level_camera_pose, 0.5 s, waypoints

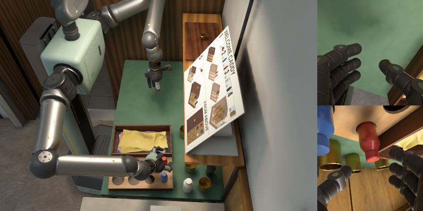R 24 1148 593, 40 71 58, -73 -14 67, 55, tips 0 -36 145, 23 35 147, 0 36 147, -23 36 147. L -20 1092 990, 0 100 0, 31 0 -95, 26, tips 0 22 145, 23 -21 147, 0 -21 147, -23 -21 146. Base. Camera 2065, 0 78 62, 100 0 0
R506787398540571558427486567055t500500500i500500500m500500500r500500500 L495773497500600500531500405026t500500500i500500500m500500500r500500500 B500500500

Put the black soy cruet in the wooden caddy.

R510780398552571548439491579056i500501500r500501500 L495773498500600499531499405026
